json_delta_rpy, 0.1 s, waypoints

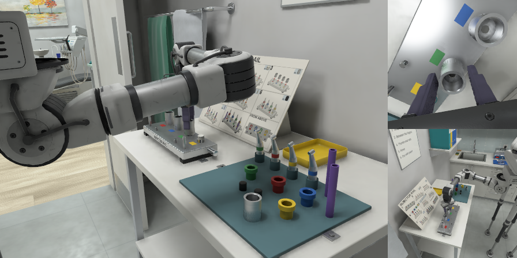R 717 231 69, 0 0 -100, 79 62 0, 45. Base. Camera 155 -544 370, 57 76 -32, 79 -61 -5

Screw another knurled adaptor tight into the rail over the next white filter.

{"arm": {"position": {"x": -0.1, "y": -0.3, "z": 0.7}, "rotation": {"roll": -0.1, "pitch": 0.2, "yaw": 39.8}}, "base": {"forward": -0.4, "left": -0.4, "turn_left": 0.0}}
